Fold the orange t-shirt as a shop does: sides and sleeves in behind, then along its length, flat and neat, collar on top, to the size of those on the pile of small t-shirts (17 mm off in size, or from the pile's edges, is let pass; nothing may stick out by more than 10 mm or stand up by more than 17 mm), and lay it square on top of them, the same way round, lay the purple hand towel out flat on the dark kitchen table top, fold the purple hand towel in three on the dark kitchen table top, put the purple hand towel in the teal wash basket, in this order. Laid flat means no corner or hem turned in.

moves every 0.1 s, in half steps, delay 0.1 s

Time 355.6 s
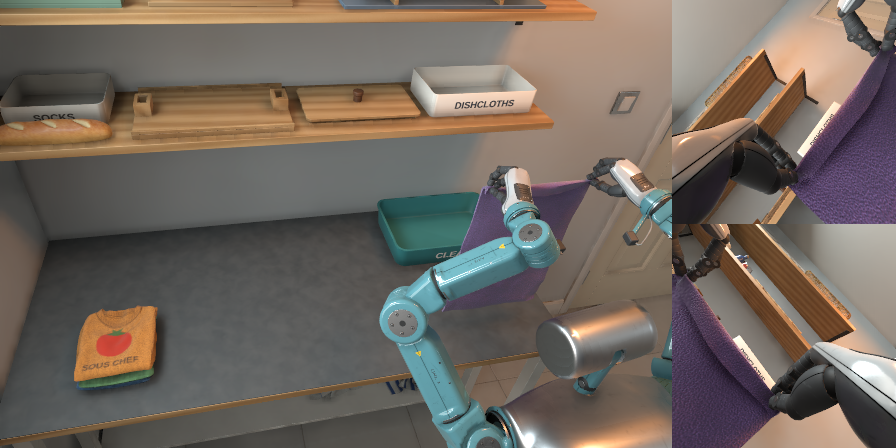C539 R657654489481557580464420549000t516537625i521551626m504551625e727693457 L597654475481558579489579440000t515461625i521449625m505447626e547692416

hold
hold
hold
hold
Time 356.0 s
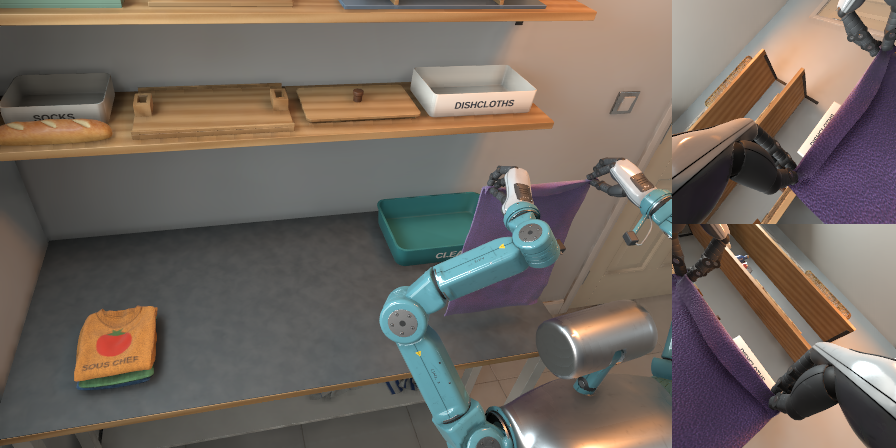C539 R657654489481557580464420549000t516537625i521551626m504551625e727693457 L597654475481558579489579440000t515461625i521449625m505447626e547692416

hold
hold
hold
hold
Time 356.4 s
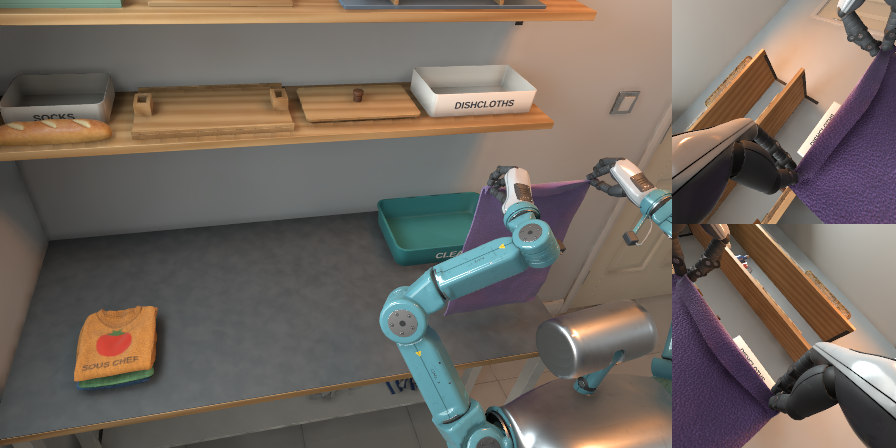C539 R657654489481557580464420549000t516537625i521551626m504551625e727693457 L597654475481558579489579440000t515461625i521449625m505447626e547692416

hold
hold
hold
hold
